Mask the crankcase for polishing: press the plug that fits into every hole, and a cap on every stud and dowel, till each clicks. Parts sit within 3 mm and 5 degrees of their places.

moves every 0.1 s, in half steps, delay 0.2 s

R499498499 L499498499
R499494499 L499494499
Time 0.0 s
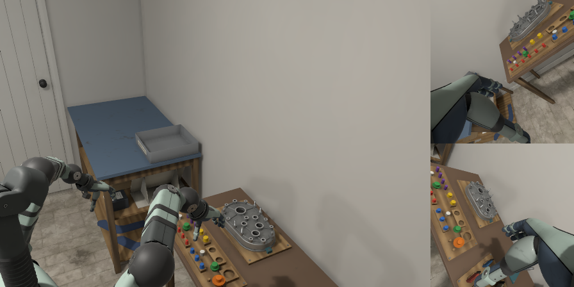C529 R496698461501600500567499574081t513490603i518589604m503590605r489590602e468647374 L396726524500600499433499426081t513510603i518411604m503411605r489410602e380642450

R499484499e501486504 L499484499e501486501
R499468496e503468503 L499468499e503468503
R499454496e501456501 L499452496e501456501
R499444496e497454503 L499444496e499454499
R497446497e497456506 L499446499e499456499
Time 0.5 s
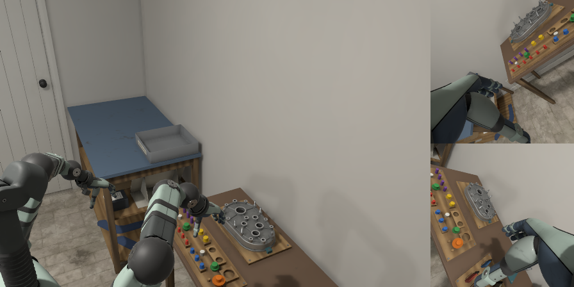C529 R496695461501600500567499574081t513490603i518589604m503590605r489590602e468643375 L396722525500600499433499426081t513510603i518411604m503411605r489410602e380639450

R499452499e498458504 L499454499e501458501
R500460500e501460504 L499460499e503460503
R500458500e501460504 L499458499e503460503
R499458499e501460504 L499456499e501460504
R497456497e500458503 L499456496e501460504
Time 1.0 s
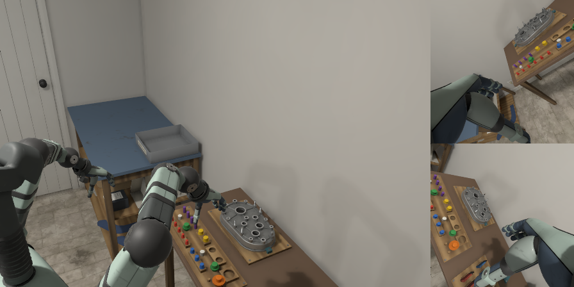C529 R496682461501600500567499574081t513490603i518589604m503590605r489590602e468632375 L396709524500600499433499426081t513510603i518411604m503411605r489410602e380627449

R499458496e501458501 L499458496e501458504
R499466496e506460503 L499466499e504460507
R499480499e508472503 L499480499e504472510
hold
R499500499
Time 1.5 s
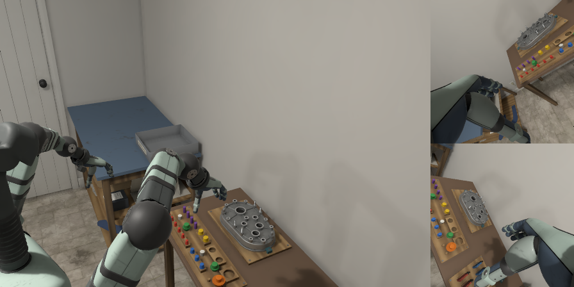C529 R496671461501600500567499574081t513490603i518589604m503590605r489590602e468620374 L396698524500600499433499426081t513510603i518411604m503411605r489410602e380616449

hold
hold
hold
B501501500
B504505498
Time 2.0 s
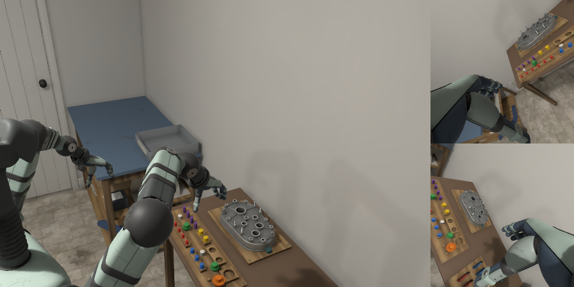C529 R496671461501600500567499574081t513490603i518589604m503590605r489590602e468619375 L396698524500600499433499426081t513510603i518411604m503411605r489410602e380615450

B508511496
B513517493
B518522491
B522527489
B526532487
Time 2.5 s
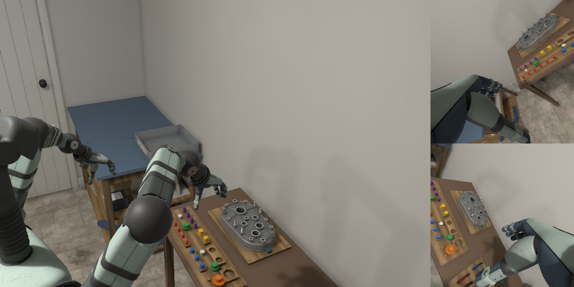C529 R496670465501600501568499573081t513490603i518589604m503590605r489590602e467619379 L397697530500600499432500427081t513510603i518411604m503411605r489410602e380615455

B529536485
B533540484
B536545483
B539548481
B541551479
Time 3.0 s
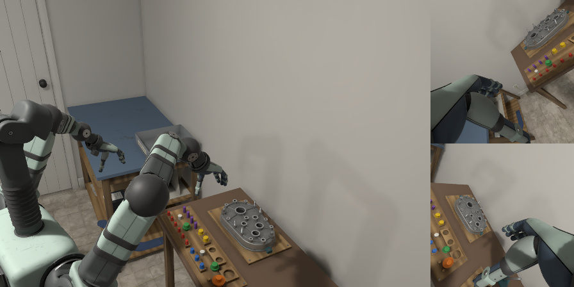C529 R497670483501600501572499569081t513490603i518589604m503590605r489590602e464619396 L401698552500600499428499431081t513510603i518411604m503411605r489410602e381615477

B544553478
B545555478
B546557477
B547558477
B548558476
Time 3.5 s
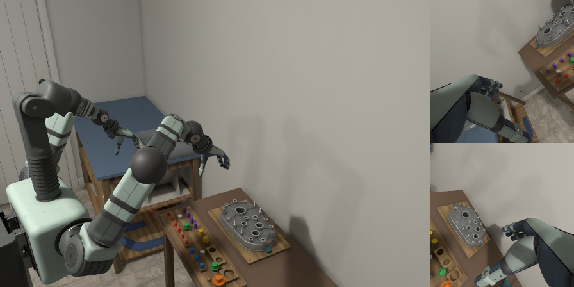C529 R500671509501600500577499563081t513490603i518589604m503590605r489590602e461619425 L410698586500600499423499436081t513510603i518411604m503411605r489410602e383615511

B547557477
B547557477
B546556477
B544554478
B542552479
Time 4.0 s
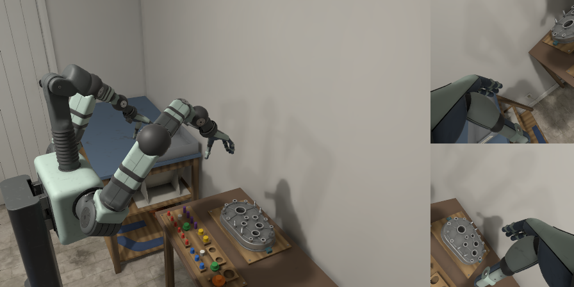C529 R506671538501600500582499557081t513490603i518589604m503590605r489590602e459619456 L422698622500600499418499443081t513510603i518411604m503411605r489410602e389615549

B539548481
B537546481
B534542483
B531538485
B527532487
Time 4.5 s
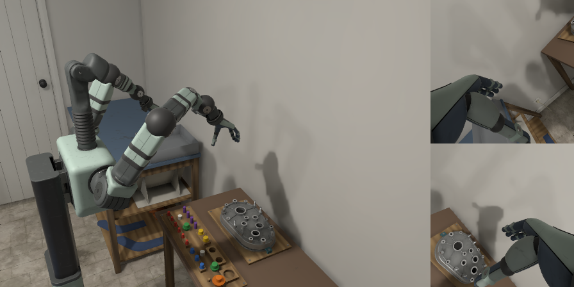C529 R512671561501600500586499550081t513490603i518589604m503590605r489590602e460619484 L436698652500600499414499450081t513510603i518411604m503411605r489410602e398614582

R499498493 B523528489
B518523491
B514518493
B509512495
B505507497
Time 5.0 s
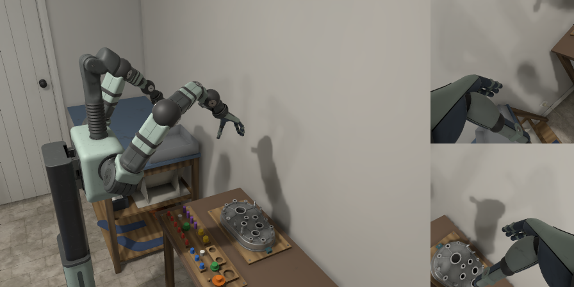C529 R517671575501600500588499547081t513490603i518589604m503590605r489590602e462619501 L445698669500600499412499453081t513510603i518411604m503411605r489410602e404614602

hold
hold
hold
hold
hold
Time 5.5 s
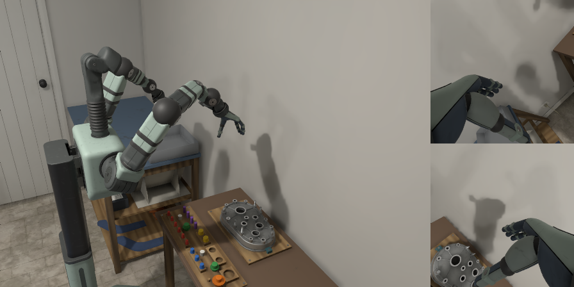C529 R518670576501600500589499546081t513490603i518589604m503590605r489590602e462619505 L446698671500600499411499454081t513510603i518411604m503411605r489410602e405614606

hold
hold
hold
hold
hold
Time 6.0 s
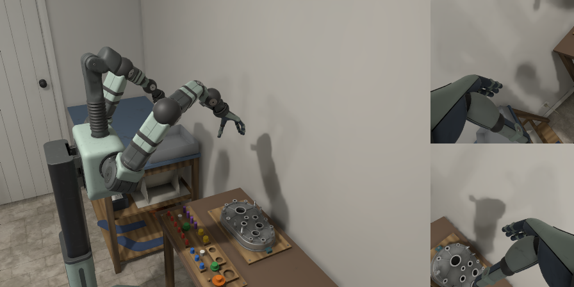C529 R518671577501600500589499546081t513490603i518589604m503590605r489590602e462619505 L446698671500600499411499454081t513510603i518411604m503411605r489410602e405615606

hold
Ri499500500m500494500r500499500
Ri497500500m500472495r500483501
Ri496500500m501453477r501456489
Ri496500500m502456463r502447464
Rm502475466r502463455
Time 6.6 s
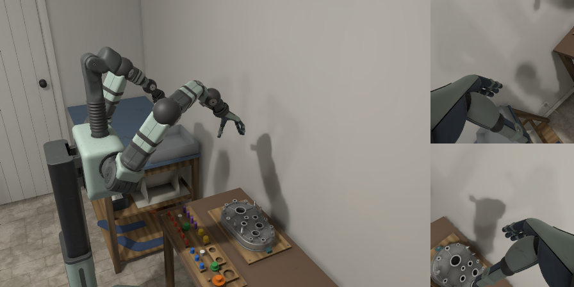C529 R518670577501600500589499546081t513490603i517589604m503581605r489586603e462619505 L446698671500600499411499454081t513510603i518411604m503411605r489410602e405615606

Rr501486465
Rm500498493
Rm500499495r500500495
R497500494t500501501i500498501
R496504476500494500500t500505501i500495501
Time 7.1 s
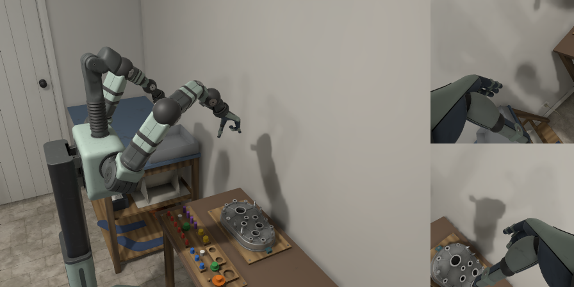C529 R518670577501600500589499546060t513489603i513588604m505537566r491534558e462619505 L446698671500600499411499454081t513510603i518411604m503411605r489410602e405615606

R494508453500488500500t500508501i500492501
R492518425500480500500t500511501i500490500
R491528404500476500500t500510501i500490500
R488540395501472501500i500489500
R488550398501472501500t500506499i500495500e521568383
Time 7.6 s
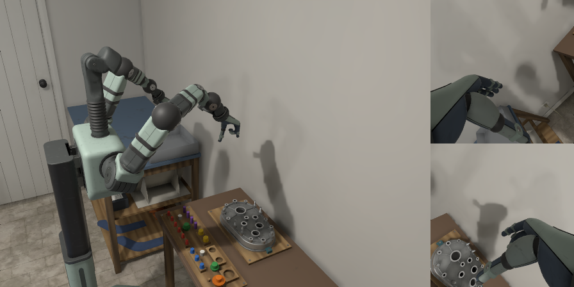C529 R517673568501600500585499553049t513496605i513579606m505536562r491534556e463620494 L446698671500600499411499454081t513510603i518411604m503411605r489410602e405614606

R488556404500472500500t500508499i500495500e531592388
R489560405500472500500t500509500i500496500e528608396
R489562408500472500500t500499500i500496500r500500499e516614407
R489564408499472501500t500505500i500489499m500500498r500500498e505616418
R488566409499472501500t500501500i500499500m500501500r500500499e492610431
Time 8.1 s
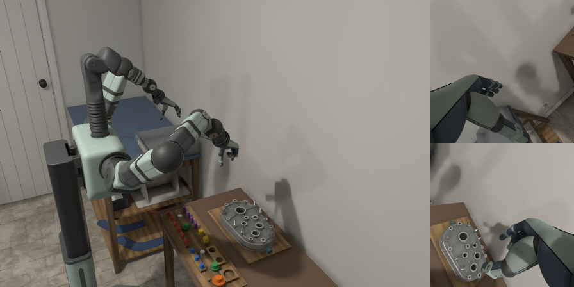C529 R515686542501600501569499573031t513509605i513568605m505536562r491534556e467639463 L446698670500600499411499454081t513510603i518411604m503411605r489410602e405614606

R488570412500472500500
R488572415499472499500t500501499m500500501r500500501
R489574419499472499500t500501500
R490578423499472501500
R490580426499472501500
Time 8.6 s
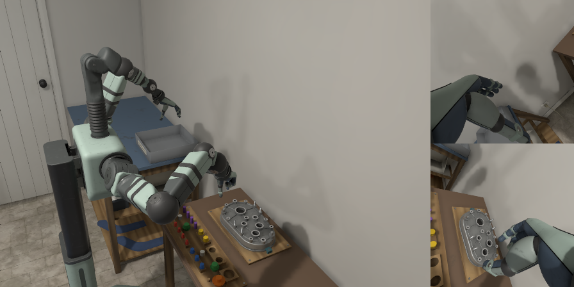C529 R513704518501600501548499587027t513511605i513565605m505537562r491534555e464669445 L446698670500600499411499454081t513510603i518411604m503411605r489410602e405615606

R490584429500472500500e471556481
R490586432499472499500e469538485
R490590435499472499500
R491592442499472499500
R491598450500472500500
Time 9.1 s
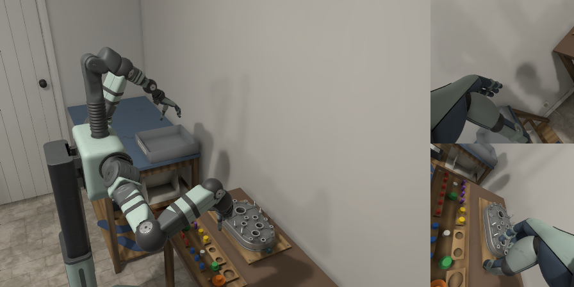C529 R511727498500600501525500597026t513512605i513566605m505536562r491534555e455687439 L446698670500600499411499454081t513510603i518411604m503411605r489410602e405615606

R494602459500472500500
R495604469499472499500
R496602476499472499500
R496584484499478499500
R496562490499484499500
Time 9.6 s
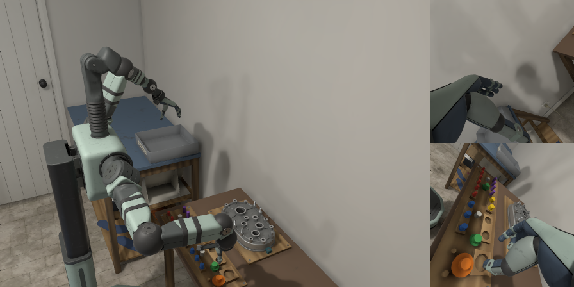C529 R509753486500600500500500600026t513512605i513566605m505536562r491534555e455688439 L446698670500600499411499454081t513510603i518411604m503411605r489410602e406615607

R494532497
hold
R496498501501500499500
R497496500
hold
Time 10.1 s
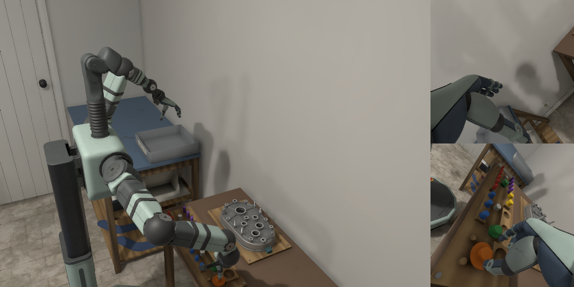C529 R509768483500600500488500599026t513512605i513566605m505536562r491534555e462683443 L446698670500600499411499454081t513510603i518411604m503411605r489410602e405615606

R497500500t500502500i500498500
R499508499t500505500i500495500
R500518494
R500522494t500505500i500495500
R499522499t500505500i500495500
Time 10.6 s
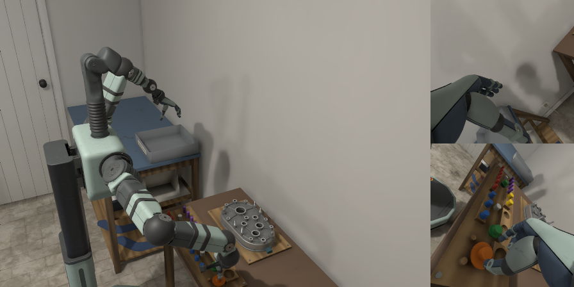C529 R509768483500600500487500599025t513513605i513565605m505536562r491534555e462683443 L446698670500600499411499454081t513510603i518411604m503411605r489410602e405615606

R497520500t500505500i500495500
R496516501t500505500i500494500
R496510501t500506500i500494500
Rt499506500i500494500
Rt500503499i500497499
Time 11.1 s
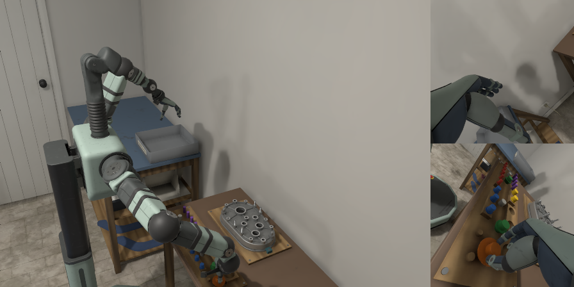C529 R510774483500600500487500599013t513521605i513557606m505536562r491534555e465682445 L446698670500600499411499454081t513510603i518411604m503411605r489410602e405615606

R497500500t500507498i501493498m500500499r500500499
Rt501512496i502489496m500500497r500500497
R497496500
R499478501t501513496i502488496m500500497
R498458504m500500497r500500498
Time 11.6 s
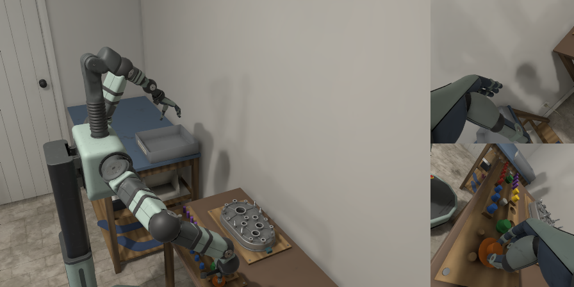C529 R510775483500600500487500599010t513523605i513554605m505537561r491534554e465682445 L446698670500600499411499454081t513510603i518411604m503411605r489410602e405615606

R502454517500506500500r500500498
R505462537500512500500t501512497m500500497r500500498
R513462563500518500500
R521458582500522500500m500500497r500501498
R525460595500526500500
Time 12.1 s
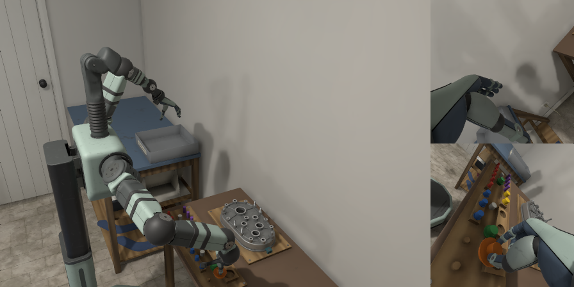C529 R511766488500600500493500600010t513523604i514554605m505537556r491534551e462683443 L446698670500600499411499454081t513510603i518411604m503411605r489410602e405615606

R525464601500526500500
R523470600500526500500m500501498r500501498
R523472600500528500500
R523474600500528500500
R525476601501526499500
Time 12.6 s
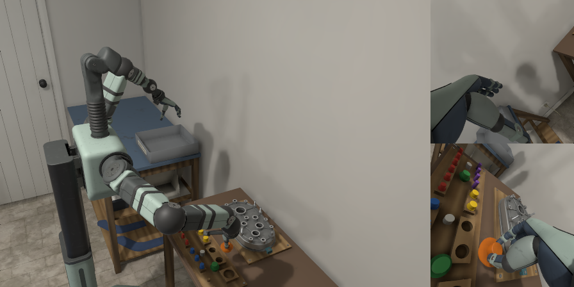C529 R518757513500600500516500599010t513523604i514554605m505537553r491535548e469677448 L446698671500600499411499454081t513510603i518411604m503411605r489410602e406615606

R525478601501526499500
R523480602500528500500
R525484601500528500500
R526486602499528499500
R526488602499526499500
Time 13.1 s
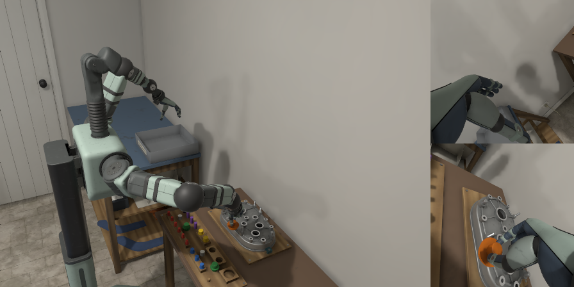C529 R525752539500600500540500592010t513523604i514554605m505538553r491535547e482669463 L446698670500600499411499454081t513510603i518411604m503411605r489410602e405615606

R525492604501526499500
R525506598501526499500
R522518590500526500500
R515522571500522500500
R510520548501516499500t502513497r500501499
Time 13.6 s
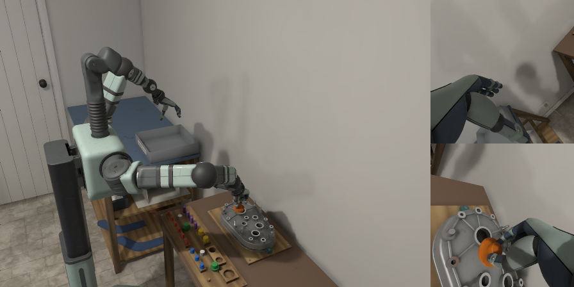C529 R533752566500600500560500580010t513523604i514554605m505538553r491535547e492666488 L446698671500600499411499454081t513510603i518411604m503411605r489410602e405614606

R504518521500508497500
R501514504
R497508497
Re503514500
hold
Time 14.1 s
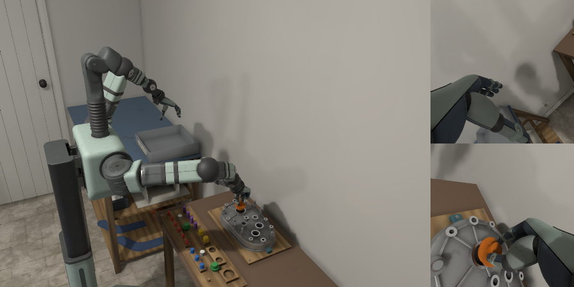C529 R535757575500600500568500574010t514523605i514554605m505538553r491536547e495670502 L446698671500600499411499454081t513510603i518411604m503411605r489410602e405614606

hold
R501506499501500501500
R504514499504500504500
R501512499
R499506499
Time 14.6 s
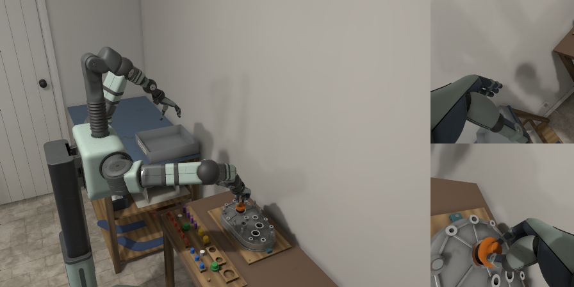C529 R536758575499600501568500573010t514523605i514554605m505538553r491536547e495671501 L446698671500600499411499454081t513510603i518411604m503411605r489410602e405614606

R497508500
R497512500
R497508500
hold
hold
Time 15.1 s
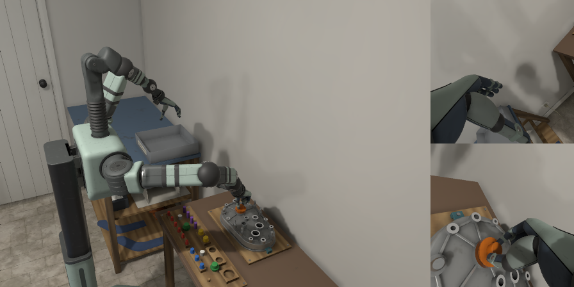C529 R536761575498600502568500574010t514523605i514554605m505538553r491536547e495674502 L446698671500600499411499454081t513510603i518411604m503411605r489410602e405614606

hold
hold
R496496498
hold
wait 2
R497510500t503518494i502483494
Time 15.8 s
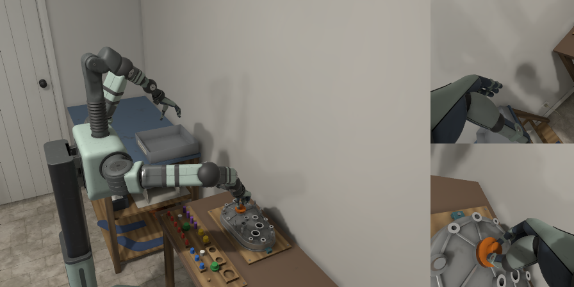C529 R536761575498600502568500574010t514523605i514554605m505538553r491536547e495674502 L446698671500600499411499454081t513510603i518411604m503411605r489410602e405614606

R497522500t503521493i502480493
R497528497
R494528494
R495536491t502521493
R496542490t501521493
R495542491
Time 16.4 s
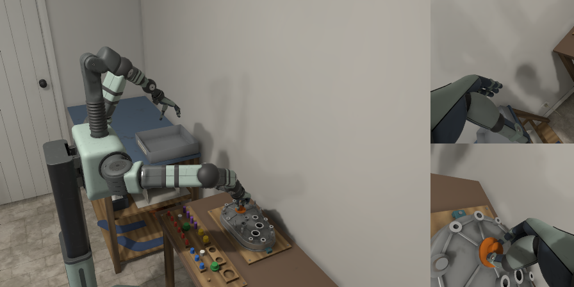C529 R535764575499600503568498573009t514524604i513553605m505538552r491536547e495676502 L445698670500600499411500454081t513510603i518411604m503411605r489410602e405614606

R495538491
R497522494
R499504496
R497498497
R497496497
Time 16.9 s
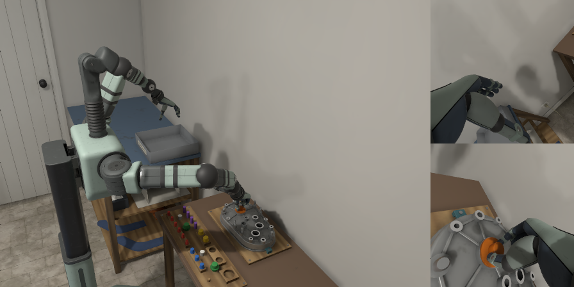C529 R536764575499600503568498573009t514523604i513553605m505538552r491536547e495676503 L445698671500600499411500454081t513510603i518411604m503411605r489410602e406615607

hold
hold
hold
hold
hold
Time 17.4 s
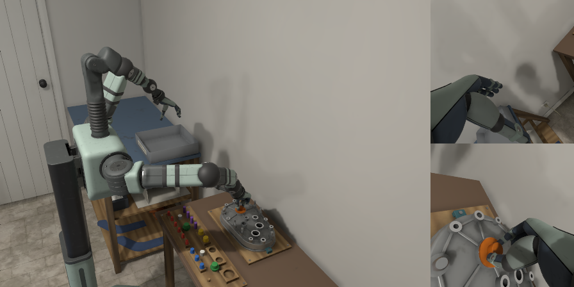C529 R536763575498600502568500574010t514523605i513553605m505538552r491536547e495675502 L446698671500600499411499454081t513510603i518411604m503411605r489410602e405615606

hold
hold
R499500496
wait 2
Rt500510497i502489497
R497502497t500499500i500499500
Ri500501500
hold
Rt500499500i500500499
R499496499i500500499
R499484499t500495500i500504500
R497470497t499493500i500508500m500499504r500499504
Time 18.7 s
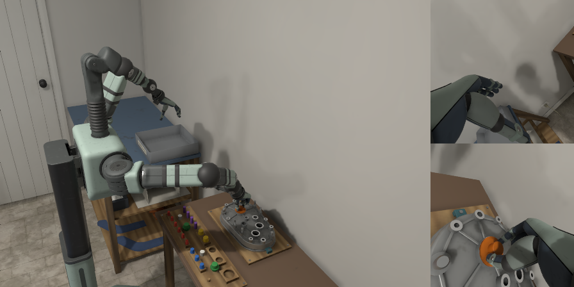C529 R535764575498600502568500574013t514522605i512557605m505538552r491536547e495675502 L446698671500600499411499454081t513510603i518411604m503411605r489410602e405614606

R493460487t499491500i500511500m500498506
R488454476t499494500i500507500m500499506r500499504
R480452453i500503500m500500505r500499505
R472454430m500501504e485476423
R465468412499500499500i500499500r500499504
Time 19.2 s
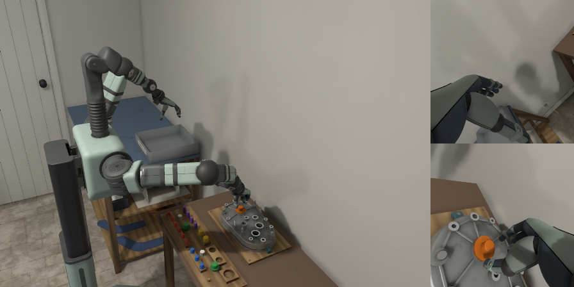C529 R534755571499600502568500574026t513513605i512567605m505536558r491535551e494670498 L446698671500600499411499454081t513510603i518411604m503411605r489410602e405614606

R461486404m500500502
R460502400
R458510401
R460516400
R460520403
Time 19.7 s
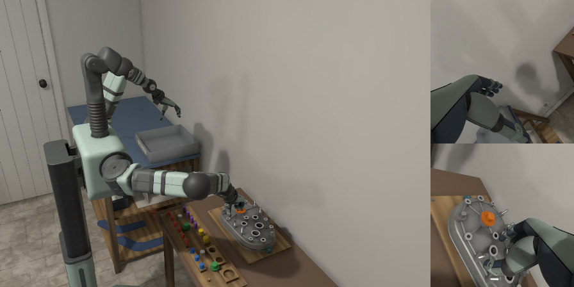C529 R525751547499600501568499573026t513512605i512566605m505536562r491534555e487666474 L446698670500600499411499454081t513510603i518411604m503411605r489410602e405614606

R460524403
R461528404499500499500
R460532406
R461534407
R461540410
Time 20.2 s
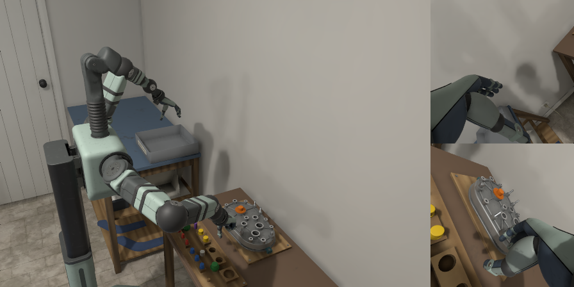C529 R515757521500600501568499573026t513512605i512566605m505536562r491534555e470676449 L446698670500600499411499454081t513510603i518411604m503411605r489410602e405614606

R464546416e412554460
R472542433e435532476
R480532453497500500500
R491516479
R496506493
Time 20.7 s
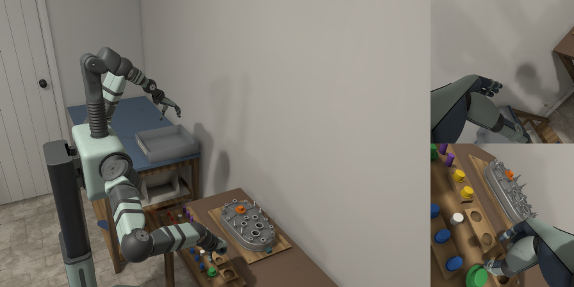C529 R507767501500600501568500573026t513512605i512566605m505536562r491534555e447692436 L446698670500600499411499454081t513510603i518411604m503411605r489410602e406615607

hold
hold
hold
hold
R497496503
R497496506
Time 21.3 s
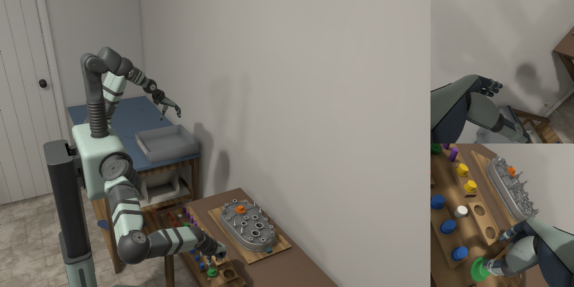C529 R506770498500600500568500573026t513512605i512566605m505536562r491534555e444693435 L446698670500600499411499454081t513510603i518411604m503411605r489410602e406615607

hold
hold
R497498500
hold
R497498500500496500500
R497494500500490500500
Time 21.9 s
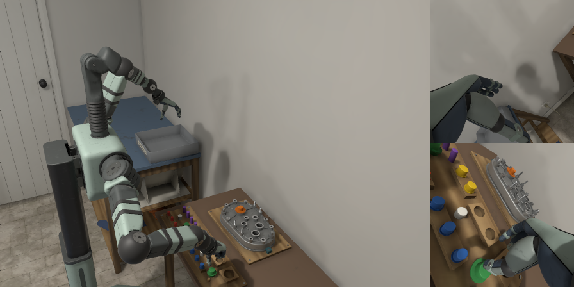C529 R506770499500600500568500573026t513512605i512566605m505536562r491534555e444693435 L446698670500600499411499454081t513510603i518411604m503411605r489410602e406615606

R496492498500480500500
R496490496501472499500
R494490494500466500500
R495490491500464500500
R495492491500464500500
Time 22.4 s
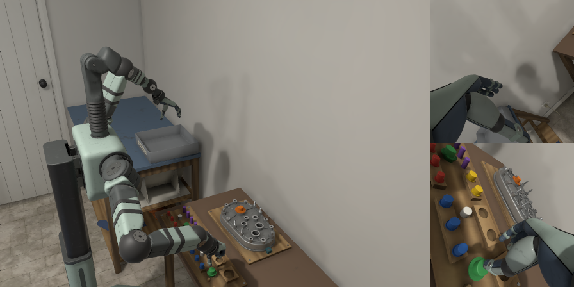C529 R505768498500600500555500583026t513512605i512566605m505536562r491534555e445693435 L446698670500600499411499454081t513510603i518411604m503411605r489410602e406615606

R493494490500464500500
R493498490500464500500
R493500490500464500500
R493500490500464500500
R493500490500464500500
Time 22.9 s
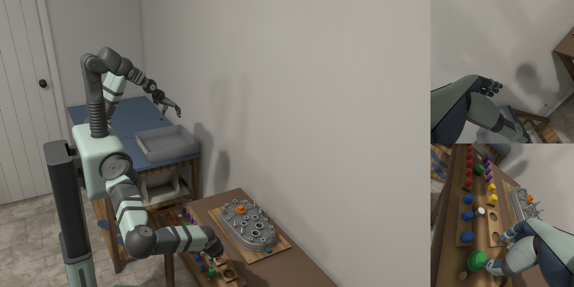C529 R504767495500600500525500597026t513512605i512566605m505536562r491534555e449690437 L446698670500600499411499454081t513510603i518411604m503411605r489410602e406615607

R492502491500466500500
R492506491500466500500
R493506493500464500500
R494506494500464500500
R496506496500468500500
